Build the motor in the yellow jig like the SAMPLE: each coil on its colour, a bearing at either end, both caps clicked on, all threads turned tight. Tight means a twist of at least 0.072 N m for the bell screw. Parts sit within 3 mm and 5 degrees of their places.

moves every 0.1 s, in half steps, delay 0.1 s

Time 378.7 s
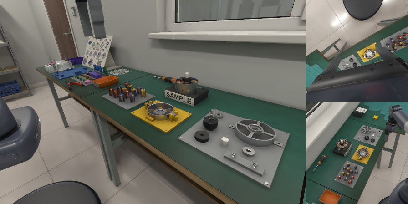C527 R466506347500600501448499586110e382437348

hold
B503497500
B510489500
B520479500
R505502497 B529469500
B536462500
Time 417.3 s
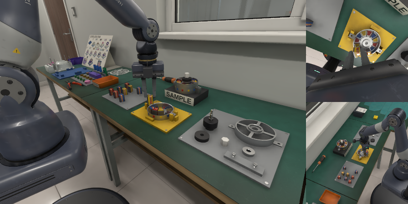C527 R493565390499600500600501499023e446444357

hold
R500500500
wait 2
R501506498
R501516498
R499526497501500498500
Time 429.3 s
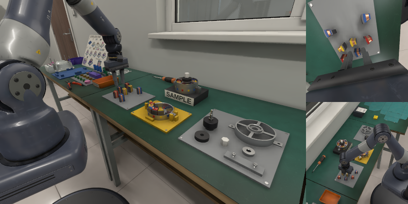C527 R451572446500600499430500428030e432455388

R493500508500494500500
hold
R501500498502500501500
hold
R501498498
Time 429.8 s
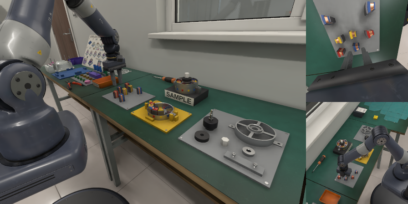C527 R449573450499600499436499423030e431456390

hold
hold
R501498498
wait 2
R501508498
R501518496
R501520496
R501516498
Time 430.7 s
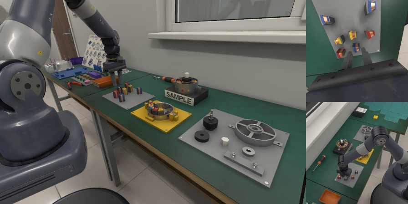C527 R449575449499600500436499423030e432457391

R500510500
R501504498
hold
R501500498
R499500497500498500470
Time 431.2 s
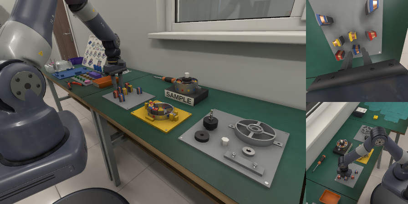C527 R449577449499600500436499423030e432458392

hold
R501498498
hold
hold
hold
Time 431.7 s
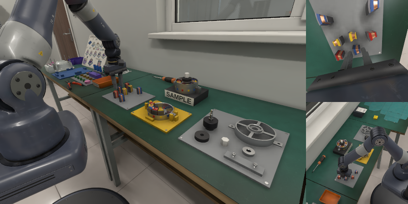C527 R449577449499600500437499422028e432458392

hold
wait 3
R499490497
R499478497
R501462498500502500500
R503448497500504500500
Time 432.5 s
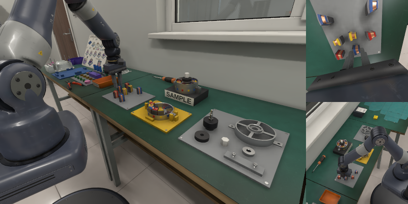C527 R449574449499600500437499422023e431456390

R514442484500512500500
R528442467500524500500
R545452446500542500500
R562464428500558500500
R580480411500572500500
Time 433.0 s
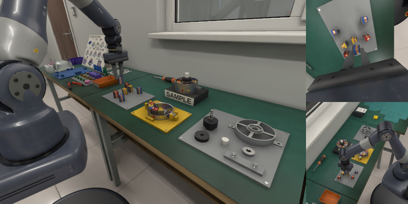C527 R455562443499600500423499436023e432450381

R593492398500582500500
R597502391498588499500
R595508390498588499500
R598512389499590497500
R598512389499588497500
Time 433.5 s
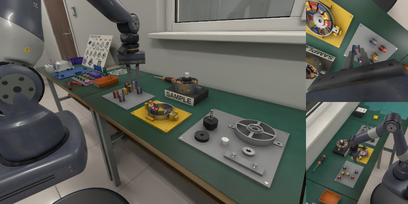C527 R478560416499600500400498506023e440445366

R595514392498586499500
R591514397498584499500
R580514411498572499500
R564512428500556500500
R542508451501538498500
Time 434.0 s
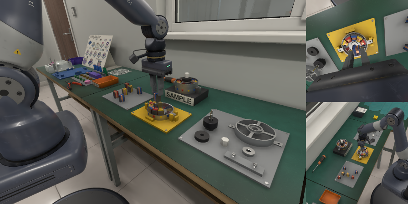C527 R504564387498600500437499578023e453446356

R527504469499524497500
R511502487498512499500
R503500497
hold
hold
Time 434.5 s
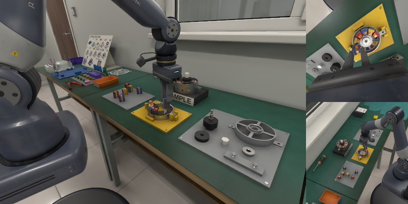C527 R509565381499600500451499587023e455447354

hold
hold
R498500499
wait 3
R498508499
R498516499
R499524497
R501530498
